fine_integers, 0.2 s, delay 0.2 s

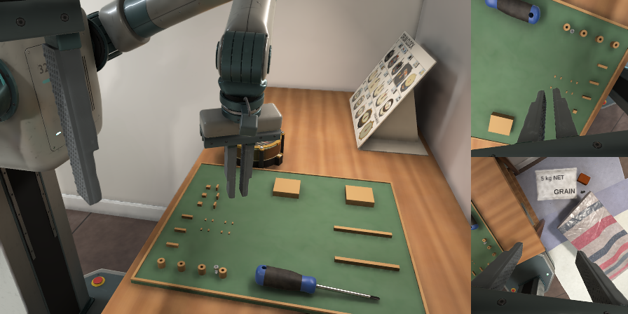R 428 -487 347, 0 0 -100, -58 -81 0, 92. L 503 -87 117, -7 14 -99, -89 -45 0, 13. Base. Camera 626 -665 508, -19 86 -48, 98 21 0
42773,-48739,34702,29893,-9647,-30,9182,50287,-8669,11673,-25980,16077,2005,1305,0,0,0

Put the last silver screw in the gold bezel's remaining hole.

42775,-48717,34712,29904,-9649,-35,9182,48961,-18794,9244,-30143,6693,2780,1305,-1,-13,-3
